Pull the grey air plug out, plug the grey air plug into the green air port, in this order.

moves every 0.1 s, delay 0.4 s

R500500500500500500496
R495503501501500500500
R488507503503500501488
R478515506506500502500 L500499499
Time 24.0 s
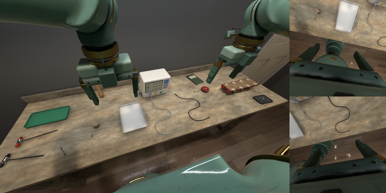C548 R580564331501600499596500529110e628527281 L478558300500600500595500530110e412497270

R466524509509500503489
R459529512511499503500
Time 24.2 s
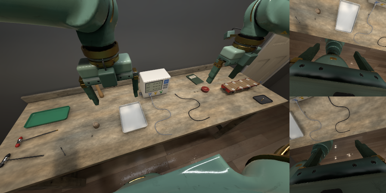C548 R580564332500600499596500529106e628527281 L478558300500600500595500530110e412497270

R456530514511499503489
R456531514511499504500
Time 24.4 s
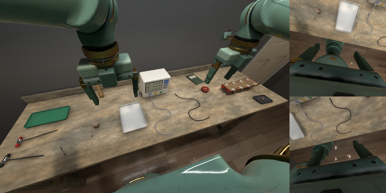C548 R576567333500600502596500529094e628526282 L478558300500600500595500530110e412497270

R457531514512499505489
R457531514512500505500
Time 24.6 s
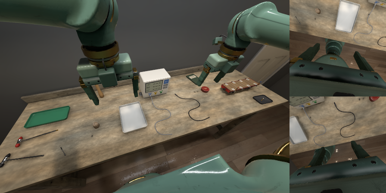C547 R568572335498600509596499529083e626526284 L478558300500600500595500530110e412497270

R458531514512500504488
R459532516512499504500
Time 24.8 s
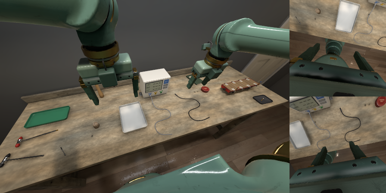C548 R559579338496599516596499530072e623524289 L478558300500600500595500530110e413497270

R460532517511499505489
R461533517511499505500
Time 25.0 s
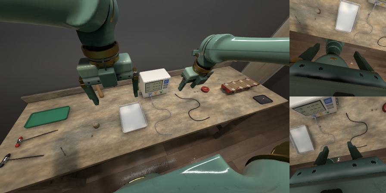C548 R550586341493597524595499530061e619524294 L478558300500600500595500530110e413497270

R463534518512499504490
R465535520512500504500
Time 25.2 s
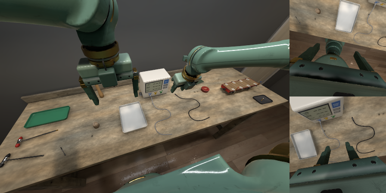C548 R541593344491594532596499530049e614524300 L478558300500600500595500530110e413497270

R466536522512500504500
R472533523511499504500
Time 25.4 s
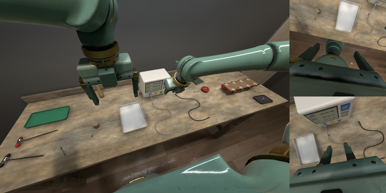C548 R533600347488591539595500530038e607525307 L478558300500600500595500530110e413497270

R478530522510499504500
R486524518508500503500
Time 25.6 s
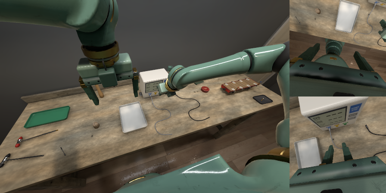C548 R525608351486587546595499530028e600529312 L478558300500600500595500530110e413497270

R493516512505500502500 L500500499
R497507507503500501500
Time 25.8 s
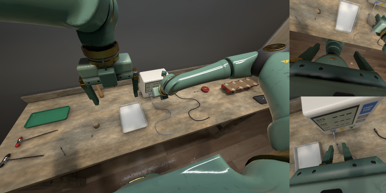C548 R518615356484583553595499530028e593535317 L478558300500600500595500530110e413497270

hold
hold
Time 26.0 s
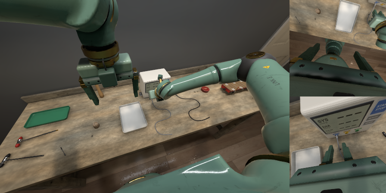C548 R514622361481579558595500531028e588542319 L478558300500600500595500530110e413497270

hold
hold
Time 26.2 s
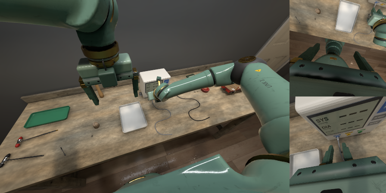C548 R513625363481577560595500531028e585545320 L478558300500600500595500530110e413497270

R499508505
R498516511500501500500
R497518513
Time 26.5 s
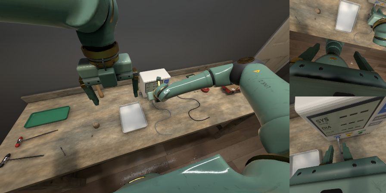C548 R513625363481577561595500530028e585546320 L478558300500600500595500530110e412497270

R497517512e489508502
R498513510e490506502
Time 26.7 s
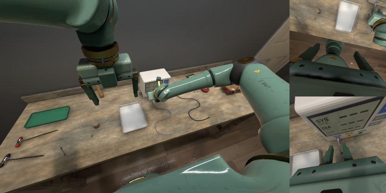C548 R513625364481577561595500530028e585546320 L478558300500600500595500530110e412497270

R499510507e494505501
R499506504e496504501
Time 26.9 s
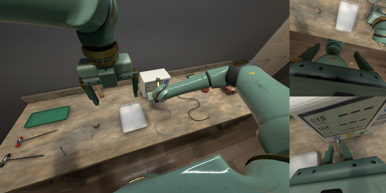C548 R512629367481577561596500530028e583548320 L478558300500600500595500530110e412497270

R499503502
hold
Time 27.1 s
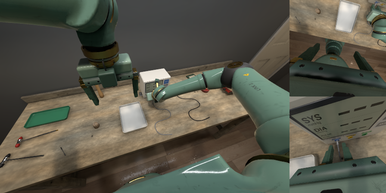C548 R511633369481577561596500530028e581550321 L478559300500600500595500530110e412497270

hold
R500499499500500500472
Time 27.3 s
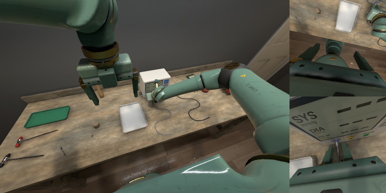C548 R511635371481577561596500530028e579551321 L478559300500600500595500530110e412497270

hold
hold
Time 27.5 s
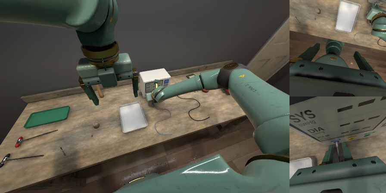C548 R511635371481577561596500530028e578552321 L478558300500600500595500530110e413497270

hold
hold
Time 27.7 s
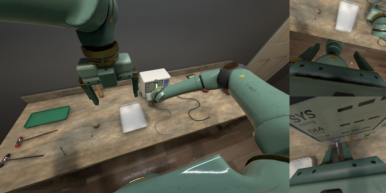C548 R511635371481577561596500530028e578552321 L478558300500600500595500530110e412497270

hold
R501500498
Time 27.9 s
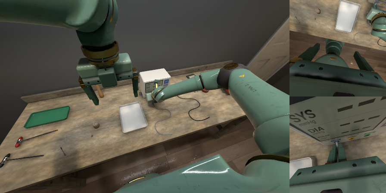C548 R511635371481577561596500530006e578552321 L478558300500600500595500530110e413497270

R501500496
R502500494
R502500491
R503500489
R504500487
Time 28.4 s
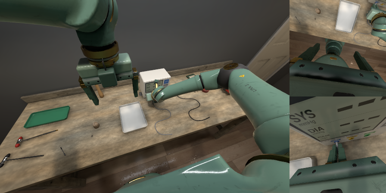C548 R511635371481577561595500530006e579552321 L478558300500600500595500530110e413497270

R505500487
R508500492
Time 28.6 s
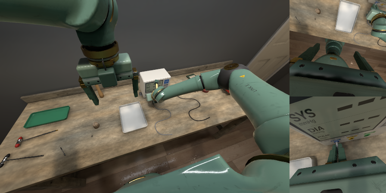C548 R511635370481576562596500530006e579552320 L478558300500600500595500530110e413497269

R516500498
R526500502e520495493
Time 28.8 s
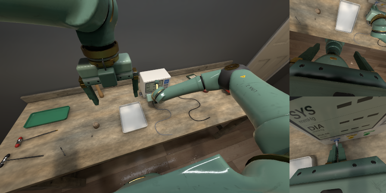C548 R512635369481576562596500529006e580552320 L478558300500600500595500530110e413497269

R534500507e524493491
R536499510e525493490
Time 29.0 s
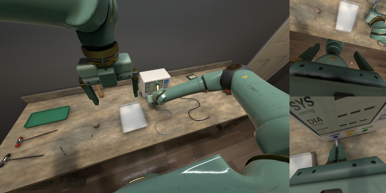C547 R513635367481577561595500530006e581552320 L478558300500600500595500530110e412497270

R533500511e521494491
R525499511e515495493
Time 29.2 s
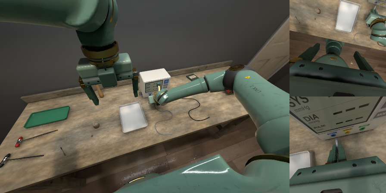C548 R516635366481577561596500530006e584552319 L478558300500600500595500530110e413497269

R515499509e507497497
R507499506
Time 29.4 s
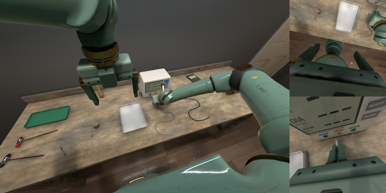C548 R522636368481577561596500530006e589551318 L478559300500600500595500530110e412497270

R501499504
R499499504
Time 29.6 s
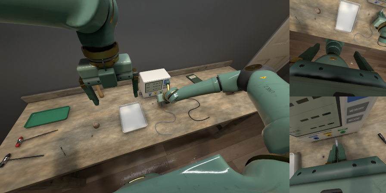C548 R530636370481577561595500530006e594550316 L478559300500600500595500530110e412497270

hold
hold
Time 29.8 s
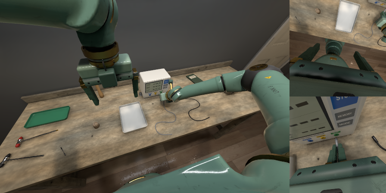C548 R533636372481577561596500530006e596549315 L478559300500600500595500530110e412497270

hold
hold
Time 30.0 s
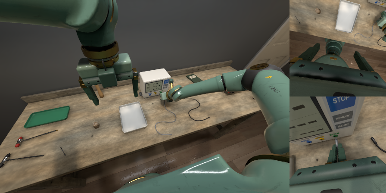C548 R534635373481577561596500530006e596549315 L478558300500600500595500530110e412497270

hold
hold
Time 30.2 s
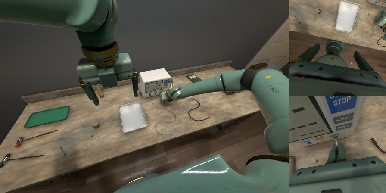C548 R534636374481577561596500530006e595549315 L478558300500600500595500530110e412497270

R500499499
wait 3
R499500502
R498500504
R498499505
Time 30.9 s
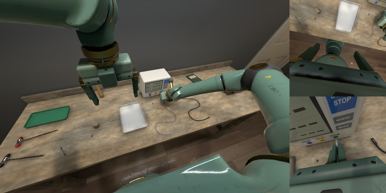C548 R534635374481577561596500530006e595549315 L478558300500600500595500530110e412497270

R499499506
R498498507
R497498509
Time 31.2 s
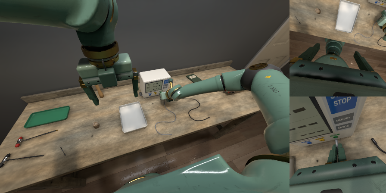C548 R533635374481577561596500529006e595549315 L478558300500600500595500530110e412497270

R497498511
R497498512
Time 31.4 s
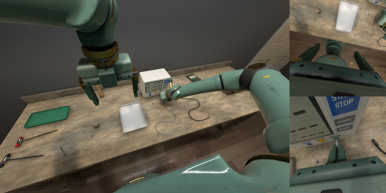C548 R533635375481577561596500529006e594549316 L478558300500600500595500530110e412497270

R497498511
hold
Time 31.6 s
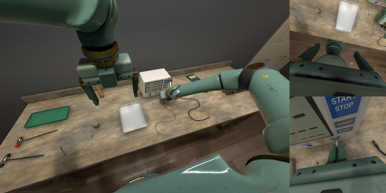C547 R533635376481577561596500530006e593549316 L478558300500600500595500530110e412497270

hold
R500499502
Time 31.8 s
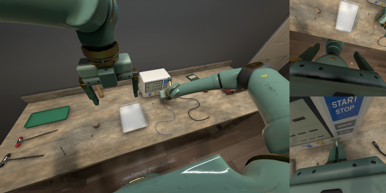C547 R532635377481578560596500530006e592548317 L478558300500600500595500530110e412497270

R501499497
R501499496
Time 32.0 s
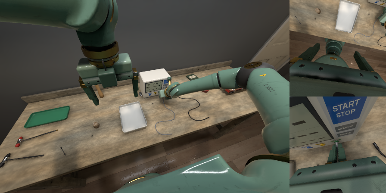C547 R532636378482578560596500529006e592548317 L478558300500600500595500530110e412497270

hold
hold
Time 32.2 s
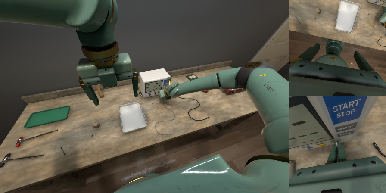C547 R532635378481578560596500530006e591548317 L478558300500600500595500530110e412497270

R500499497500500500522
hold
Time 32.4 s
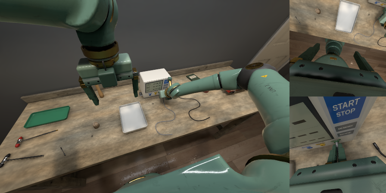C548 R533635377481577561596500529006e593549316 L478558300500600500595500530110e413497269

hold
hold
